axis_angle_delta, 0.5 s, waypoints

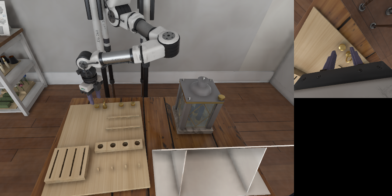R 542 -138 68, 0 0 -100, -87 49 0, 43. Base. Camera 1183 65 646, -74 8 -67, 8 100 3

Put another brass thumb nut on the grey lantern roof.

position: 0.3 0.0 -4.4; rotation: -0.88 -0.42 -0.23 0.3; gripper: 4.4
base: 0.0 0.0 0.0
